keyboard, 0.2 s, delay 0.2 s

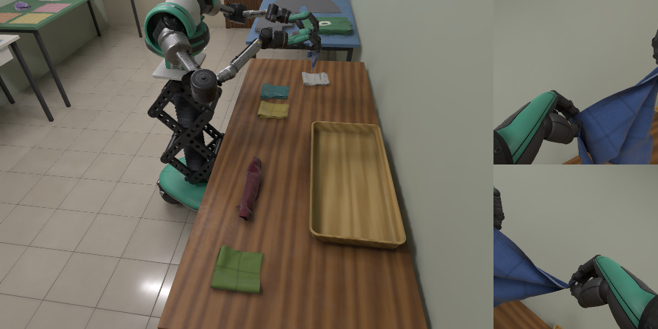R 264 557 1341, 71 70 6, 70 -72 6, 0, tips 15 47 121, 22 55 125, 4 52 123, -12 51 122, -28 52 109. L 294 577 1571, 61 74 -28, -74 66 13, 0, tips 16 -45 121, 22 -57 125, 4 -54 124, -13 -51 122, -28 -53 109. Base. Camera 1680, -2 66 75, 100 3 0

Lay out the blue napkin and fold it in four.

R> a1 r12 w8 q1 l1 L> a4 f9 w1 k3 e1 j4
